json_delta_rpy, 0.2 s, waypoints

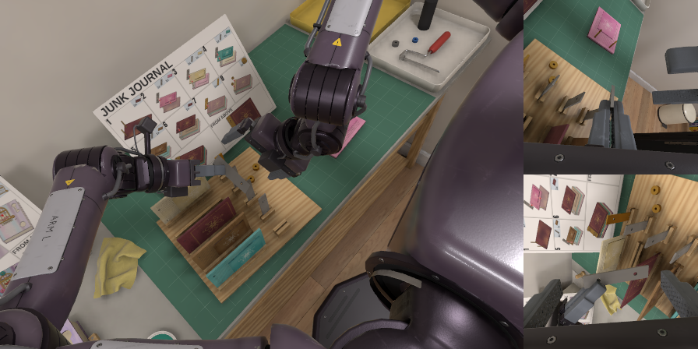R 438 10 258, 67 18 -72, -70 -18 -69, 110. L 492 63 228, -29 -73 -62, -83 -14 55, 2. Base. Camera 118 250 831, 41 -33 -85, -77 -63 -13

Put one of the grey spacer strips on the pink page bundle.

{"right": {"position": {"x": 18.4, "y": 23.3, "z": -6.3}, "rotation": {"roll": 0.2, "pitch": -3.5, "yaw": 1.0}}, "left": {"position": {"x": 23.6, "y": 4.5, "z": 1.8}, "rotation": {"roll": 0.0, "pitch": 6.1, "yaw": 4.0}, "grip": 0.00}}
